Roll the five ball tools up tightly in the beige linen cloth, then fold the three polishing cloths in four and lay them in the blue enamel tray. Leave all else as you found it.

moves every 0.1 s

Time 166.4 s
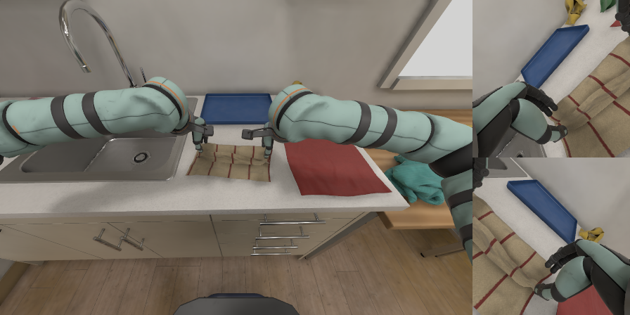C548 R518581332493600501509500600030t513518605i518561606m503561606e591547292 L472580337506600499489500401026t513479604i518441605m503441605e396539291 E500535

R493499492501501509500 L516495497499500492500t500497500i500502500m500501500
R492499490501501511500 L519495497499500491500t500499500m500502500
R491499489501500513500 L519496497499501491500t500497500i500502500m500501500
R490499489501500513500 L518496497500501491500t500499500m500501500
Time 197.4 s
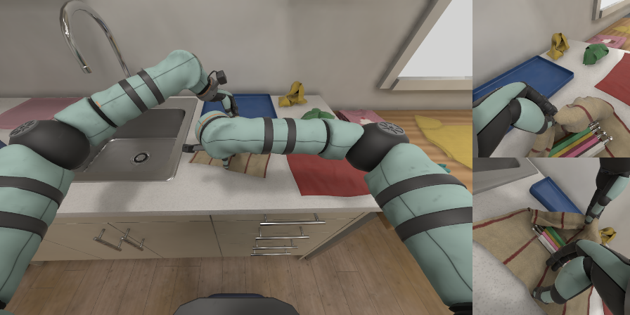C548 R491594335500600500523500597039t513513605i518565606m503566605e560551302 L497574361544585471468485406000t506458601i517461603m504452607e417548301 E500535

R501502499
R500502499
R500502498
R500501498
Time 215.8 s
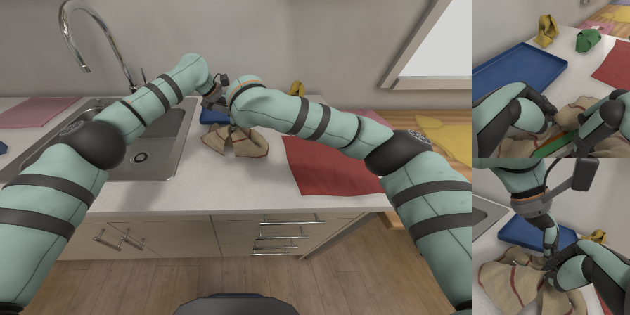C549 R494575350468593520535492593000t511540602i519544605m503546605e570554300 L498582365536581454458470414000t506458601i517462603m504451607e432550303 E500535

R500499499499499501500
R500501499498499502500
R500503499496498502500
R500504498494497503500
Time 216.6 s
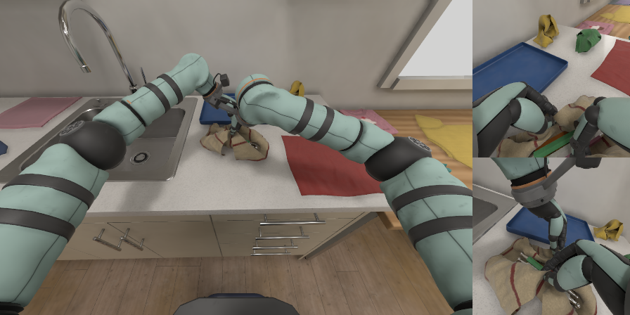C549 R494579350460591507529506596000t511540602i519544605m503546605e572558299 L498582365536581454458470414000t506458601i517462603m504451607e432550303 E500535

R500506498496499502500
R500505498497499501500
R499505497498498502500
R499506497498498502500
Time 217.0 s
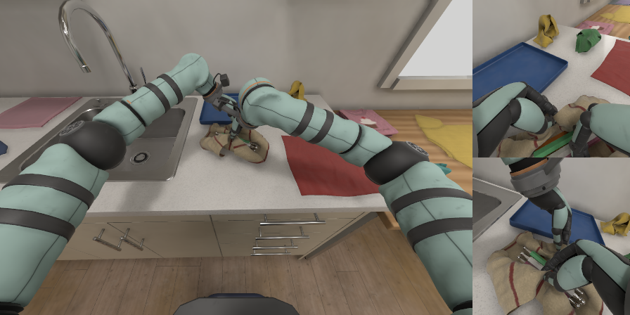C549 R493583349457590500526513596000t511540602i519544605m503546605e573560299 L498582365536581454458470414000t506458601i517462603m504451607e432550303 E500535

R500506497498499501500
R499505497
R499505497499500501500
R499505496
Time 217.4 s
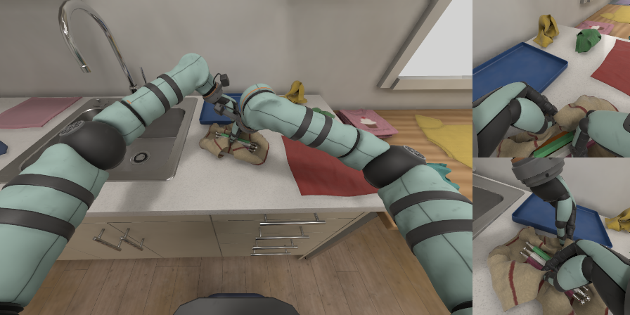C549 R493585348456590498525515596000t511540602i519544605m503546605e574562298 L498582365536581454458470414000t506458601i517462603m504451607e432550303 E500535

R498505495
R498505494
R498505493
R497504493
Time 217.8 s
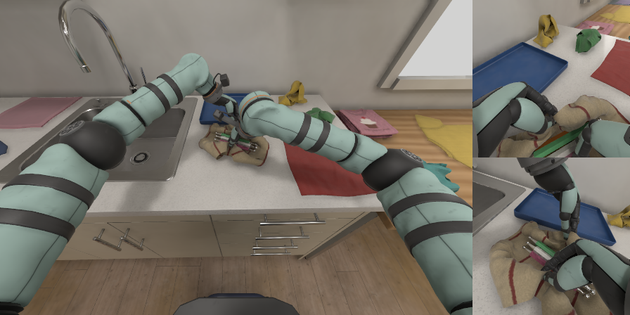C549 R492589346455589497525515596000t511540602i519544605m503546605e574564298 L498582365536581454458470414000t506458601i517462603m504451607e432550303 E500535

R498503494
R499502495
hold
hold
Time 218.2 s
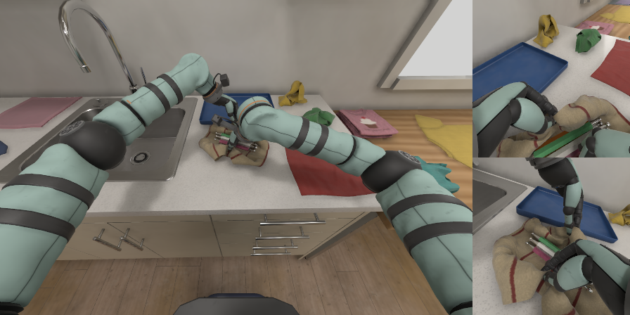C549 R491590345455589497525515596000t511540602i519544605m503546605e574565298 L498582365536581454458470414000t506458601i517462603m504451607e432550303 E500535

hold
R500496500
R501494501502500500500
R502491502504501499500
R502487503505503499500
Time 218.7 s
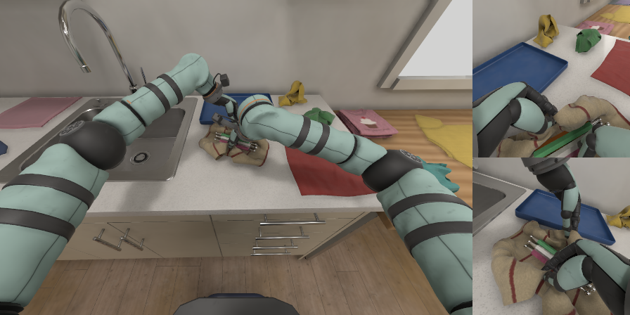C549 R492588346456590500525513596000t511540602i519544605m503546605e574564298 L498582365536581454458470415000t506458601i517462603m504451607e432550303 E500535

R502485503506503499500
R503485503506503498500 L500498498
R503485503506503499500 L501498498
R502485503507503499500
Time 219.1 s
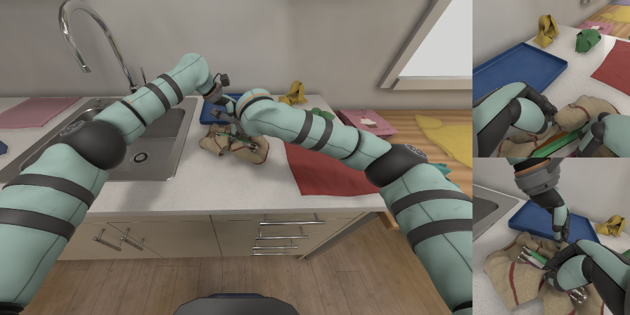C549 R493583348458590510530503595000t511540602i519544605m503546605e574561298 L498582365536581454458470415000t506458601i517462603m504451607e432550303 E500535

R502487502507503499500 L501499498501500500500
R501488501506503500500 L501498498502499500500
R501488501506503500500 L501498498
R501489501506503499500 L501498498502499499500
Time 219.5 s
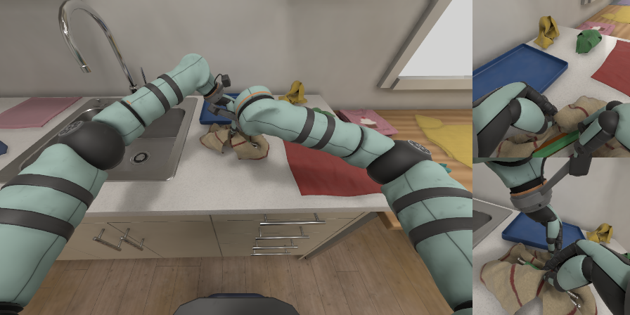C549 R494577350459589521535494594000t511540602i519544605m503546605e574559299 L499582365537582455458472414000t506458601i517462603m504451607e432550303 E500535

R500490500506503499500 L501498499502498499500
R500491500505502500500 L500499499502498499500
R500492499503501500500 L500498498502499499500
R501492499 L500496498
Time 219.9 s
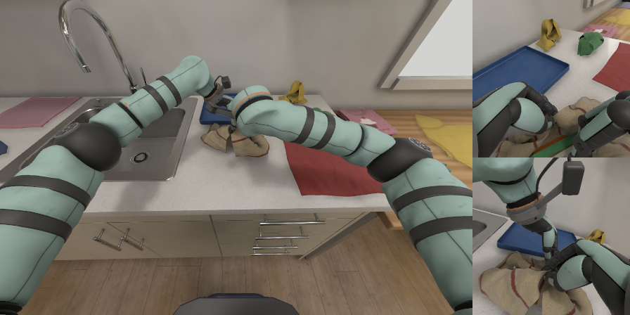C549 R494574350460588528537487592000t511540602i519544605m503546605e573558299 L499582365539582459460475412000t506458601i517462603m504451607e429551303 E500535

R501493499501500500500 L500494498501499500500
R501494499502500500500 L500493498502499500500
R500494498 L500493498
R500494498501500499500 L500493498
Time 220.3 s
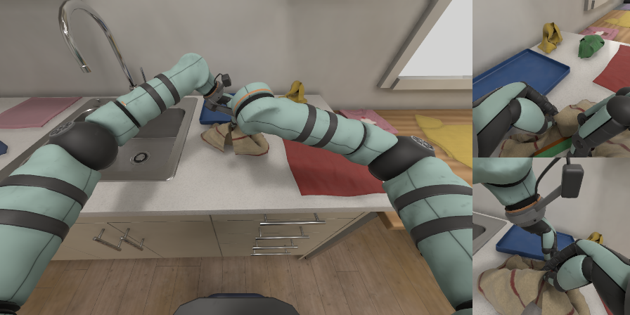C549 R494572350461587530537485592000t511540602i519544605m503546605e573557299 L499580365539583461461477411000t506458601i517461603m504451607e428550303 E500535

R500495499 L500494498501500500500
L500495498
hold
hold
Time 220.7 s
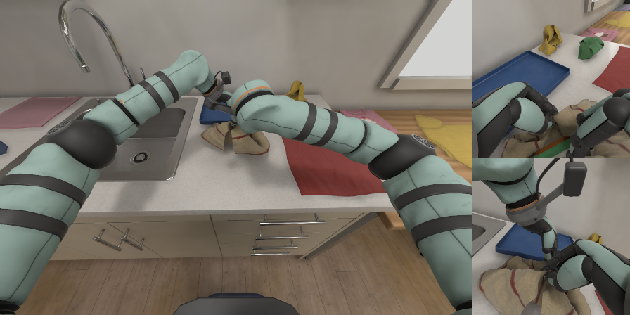C549 R494571351461587530537485592000t511540602i519544605m503546605e573556299 L499578365539584462461477411000t506458601i517461603m504451607e428550303 E500535

hold
hold
hold
hold
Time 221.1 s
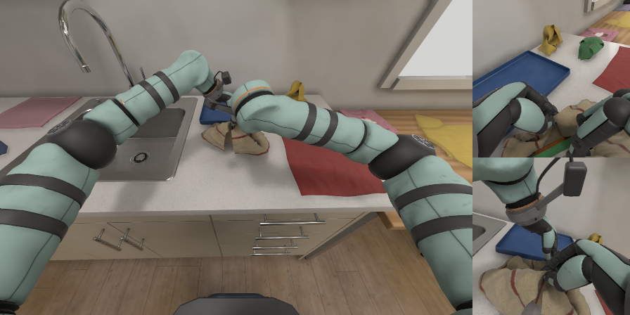C549 R494571351461587530537485592000t511540602i519544605m503546605e573556299 L499578365539584462461477411000t506458601i517461603m504451607e428550303 E500535

hold
hold
hold
hold
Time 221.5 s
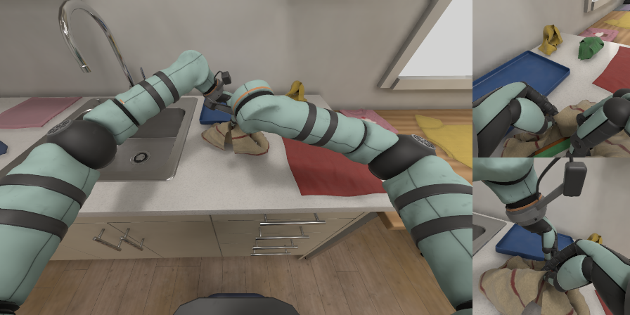C549 R494571351461587530537485592000t511540602i519544605m503546605e573556299 L499578365539584462461477411000t506458601i517461603m504451607e428550303 E500535

hold
hold
hold
hold
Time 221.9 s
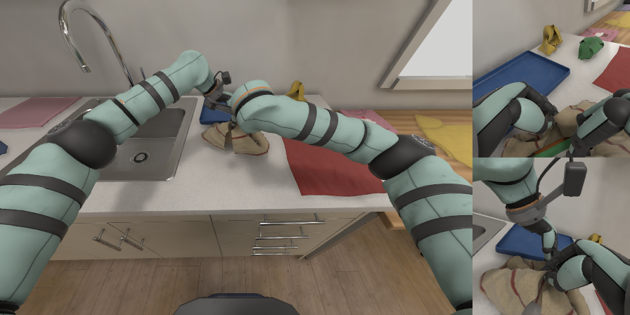C549 R494571351461587530537485592000t511540602i519544605m503546605e573556299 L499578365539584462461477411000t506458601i517461603m504451607e428550303 E500535

hold
hold
hold
R500498497 L499498497500499499500
R500498496 L499498496
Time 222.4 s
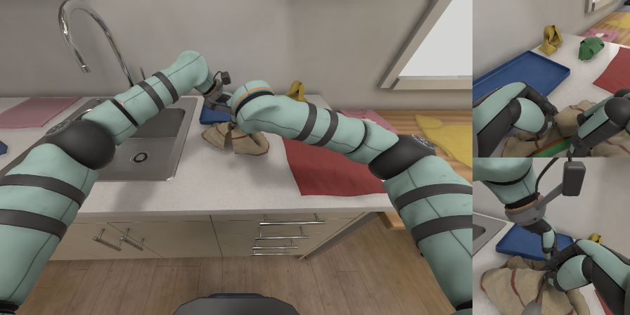C549 R494571350461587530537485592000t511540602i519544605m503546605e573556299 L499578365540583462461478411000t506458601i517462603m504451607e427550303 E500535

R500497494500499500500 L499498494500499500500
R501497492500498500500 L499498492501498500500
R501498490500498500500 L499497490501498500500
R500498489500498500500 L498497488500498500500
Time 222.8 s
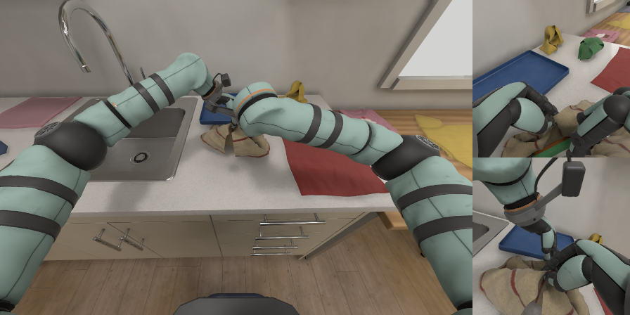C549 R495571347461587529535485592000t511540602i519544605m503546605e574556299 L499578362541584463463478410000t506459601i517461603m504451607e423550302 E500535

R500497487500497500500 L498498488501497500500e488497497
R501497486500497500500 L498498487501497500500
R501498485500497500500 L498497485501497500500
R500498485500497500500 L498497485501497500500
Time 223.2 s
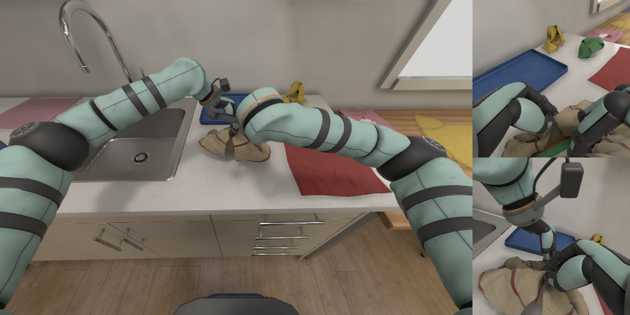C548 R495571342459587528531485594000t511540602i519544605m503546605e577556298 L498578357543584467468480408000t506459601i517461603m504452607e417549301 E500535

R500497485500496500500 L498497485500496500500
R501498485500496500500 L498498485500496500500
R501498485500497500500 L498498485501497500500
R501498486500497500500 L498498485501497499500
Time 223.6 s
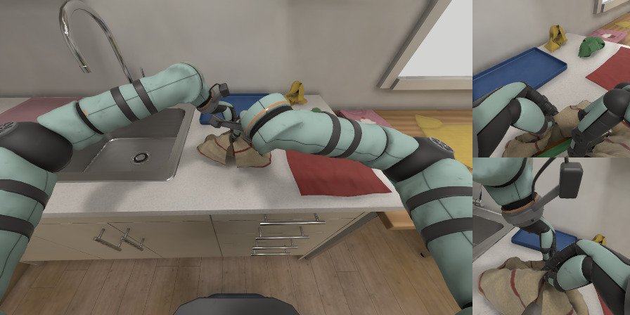C548 R495570336458587526526484595000t511540602i519544605m503546605e579556297 L497578351544585471473481406000t506459601i517461603m504452607e411547299 E500535

R500498486500497500500 L498498486
R500498487500497500500 L498498487500498500500
R501498488 L498498488500497500500
R501498488499498500500 L499498487500498500500
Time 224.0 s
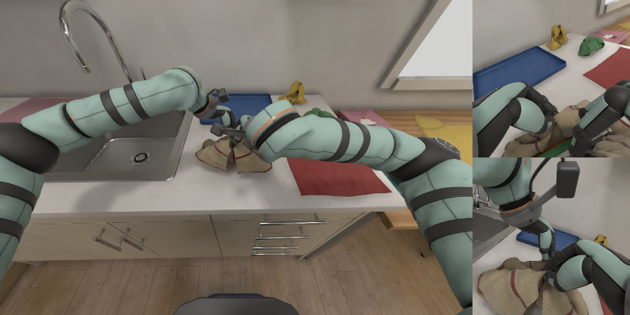C548 R495570330457587524522484596000t511540602i519544604m503546605e580556297 L496578345547584473477482404000t506459601i517461603m504452607e407547297 E500535

R500498487499497500500 L499498487501498500500
R500498487500497500500 L498498487501497500500
R500498487500497500500 L498498486
R500498486500497500500 L499498486500498500500
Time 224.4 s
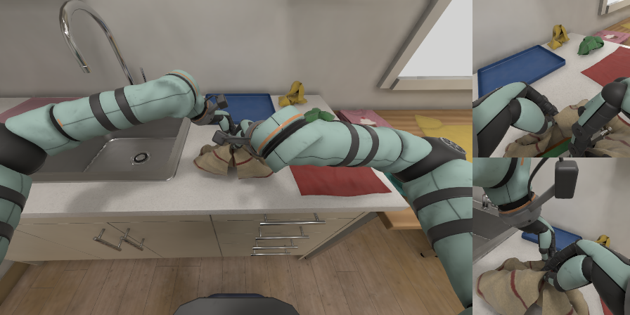C548 R495570325456587521517485597000t511540602i519544604m503546605e582555297 L496578340548585476481483403000t506459601i517461603m504452607e403545296 E500535

R501498487500498500500 L499499486500497500500
R501498487500498500500 L498498486500497500500
R501498487500497500500 L498498486501498500500
R500498487500497500500 L499499486501498500500
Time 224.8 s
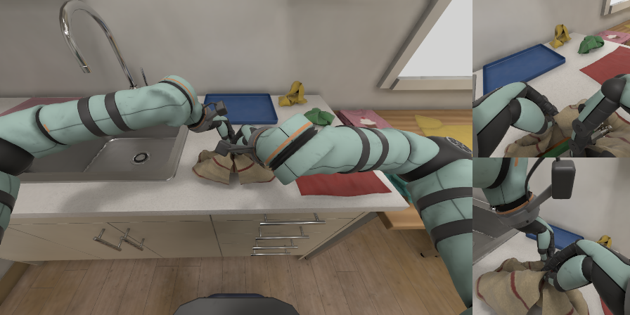C548 R495570319455587520514485598000t511540602i519544604m503546605e583554296 L495578334549585479485484402000t506459601i517461603m504452607e400544294 E500535

R500499487500498500500 L499499487500498501500
R500499488500498500500 L499498488500498501500
R500498489500498500500 L499498489500498500500
R501498490500498500500 L499498490
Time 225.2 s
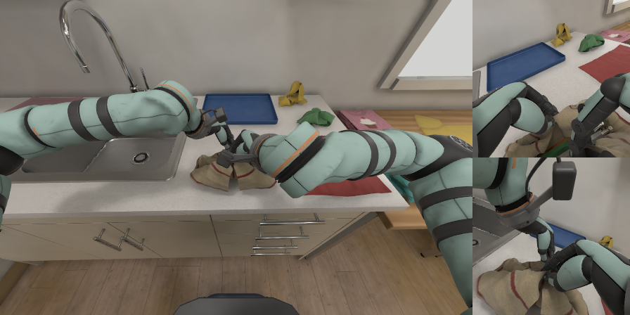C548 R495570315454587519511484598000t511540602i519544604m503546605e583554296 L494578330549585481488484402000t506459601i517461603m504452607e399543293 E500535

R501498491 L499498492500499500500
R500498493500499500500 L499498493
R500499494 L500499495500499500500
R500499495 L500499496
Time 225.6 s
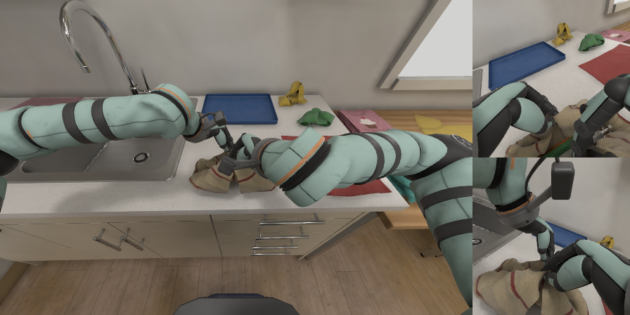C548 R495570312454587518509485598000t511540602i519544604m503546605e584553296 L494578327549585481489485402000t506459601i517461603m504452607e398542293 E500535

R500500496 L500500497
R500502497 L500502499
R500504497 L500505499
R500505497 L500507499
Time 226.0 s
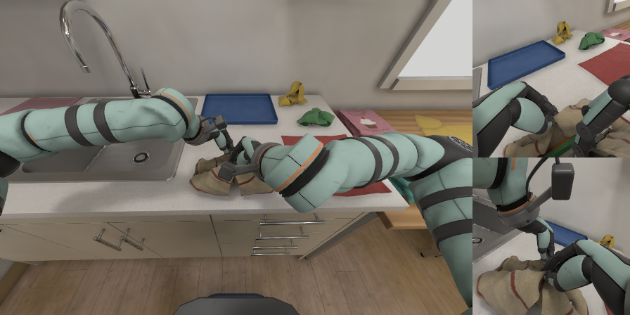C548 R495572311454587518509484598000t511540602i519544604m503546605e584554296 L494579327549585481489484402000t506459601i517461603m504452607e397543293 E500535

R500505498 L500506499
R500503498 L501504499
R500501498
hold
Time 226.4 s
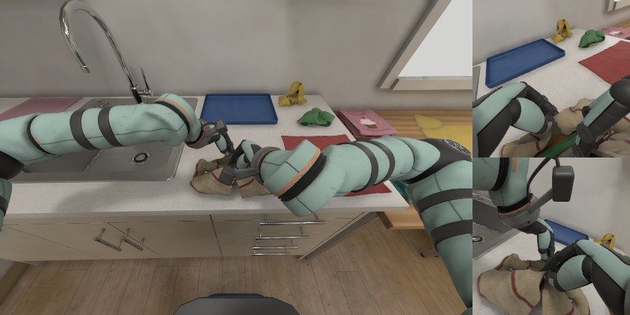C548 R495574311454587518509485598000t511540602i519544604m503546605e584556296 L494582327549585481489484402000t506459601i517461603m504452607e397545293 E500535

hold
hold
hold
hold
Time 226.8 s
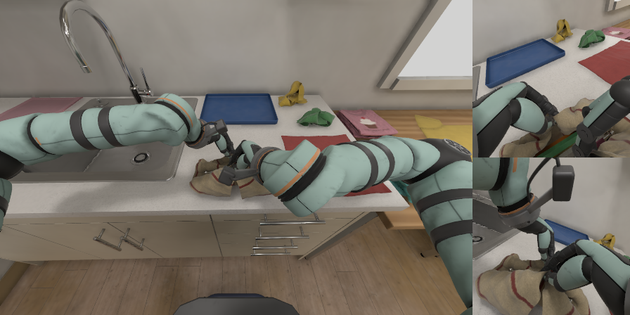C548 R495574311454587518509485598000t511540602i519544604m503546605e584556296 L494582327549585481489484402000t506459601i517461603m504452607e398545293 E500535

L500499499
hold
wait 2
L501500501
R500499500 L501502502
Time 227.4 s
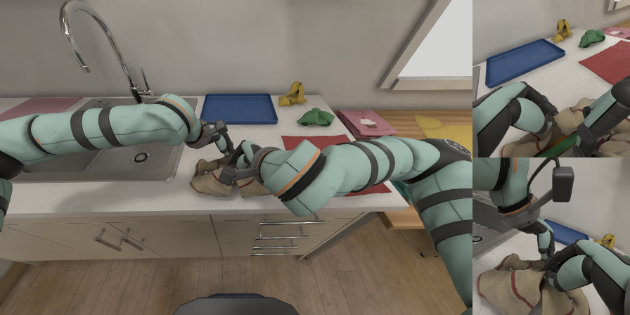C548 R495574311454587518509485598000t511540602i519544604m503546605e584556296 L494582328549585481489484402000t506459601i517461603m504452607e398545293 E500535

L500504504
R500499501 L500505506
R500500502 L500506507
R500500502 L501507508
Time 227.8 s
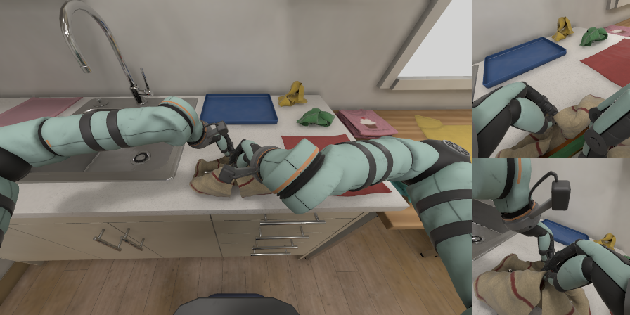C548 R495574312454587518509485598000t511540602i519544604m503546605e584556296 L494585330549585481489484402000t506459601i517461603m504452607e398547293 E500535

R500500502 L501506508
R500500502 L500505507501500500500
R500500502500499500500 L500503507501499500500
R500500502 L500502507
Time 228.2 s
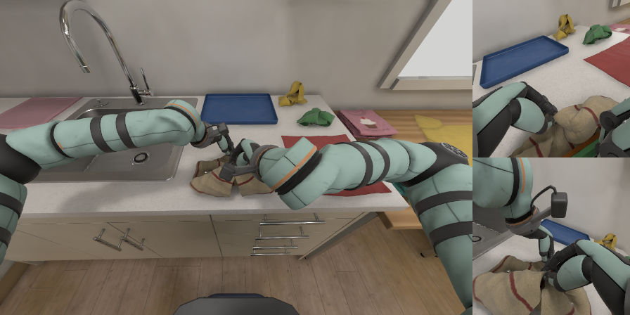C548 R495575314454587518509485598000t511540602i519544604m503546605e584558295 L494588335549585482490485402000t506459601i517461603m504452607e400549294 E500535

R501500503499500499500 L500502508501500500500
R500500503498499499500 L501502508501499501500
R500501504 L501501507502499501500
R501502504499499500500 L500500508
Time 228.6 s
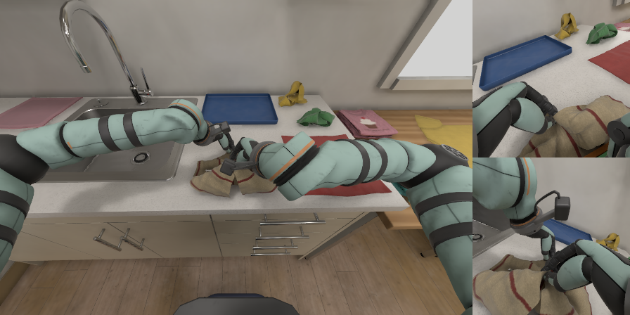C548 R495576316455588515508487599000t511540602i519544604m503546605e585559295 L494590338549586483491486401000t506459601i517461603m504452607e401551295 E500535

R500501504498499499500 L500500508501499501500
R500501505498499499500 L500500508501499501500
R500501504 L500499508502499500500
R500502504499500500500 L500499508502499500500
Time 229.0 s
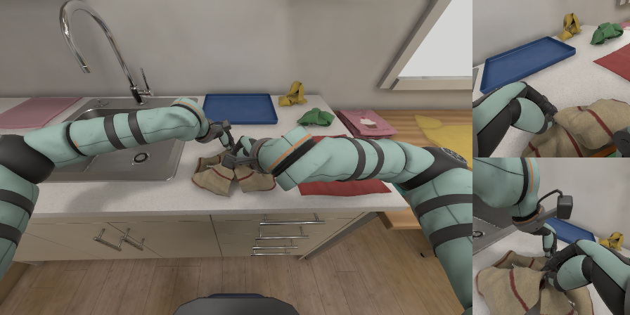C548 R495577318455588512506489599000t511540602i519544604m503546605e585560295 L494590342548587485492488401000t506459601i517461603m504452607e402551296 E500535

R500502505498499499500 L500499508
R500502505 L500499508501500501500
R500502506499499500500 L501498508501499501500
R500502506499499500500 L501498508501499500500
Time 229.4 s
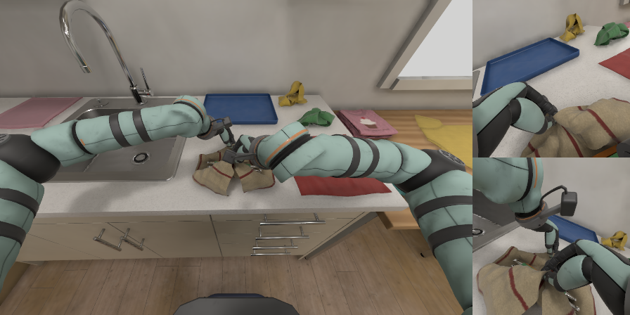C548 R495579321456589509505492600000t511540602i519544604m503546605e586561294 L494590347547587487493489401000t506459601i517461603m504452607e404551297 E500535

R500503505499500499500 L500499508502500500500
R500503505498500499500 L499499508502499501500
R499502504 L500498508
R500502504499499500500 L500498508
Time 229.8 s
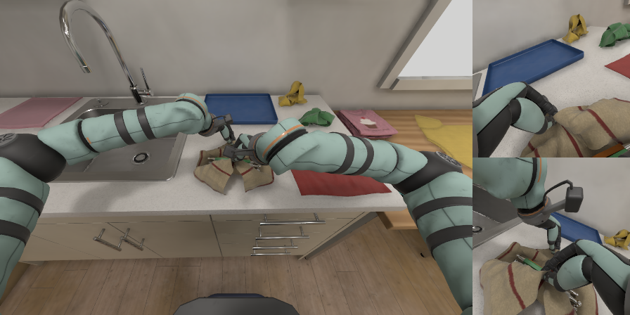C548 R495581323457590507504494600000t511540602i519544605m503546605e585562294 L494590351547588489494491401000t506459601i517461603m504452607e406552297 E500535

R500503505499499499500 L500498508501500501500
R500504505498499499500 L500498508502499501500
R500504504 L500498508
R500503504499499500500 L500499508
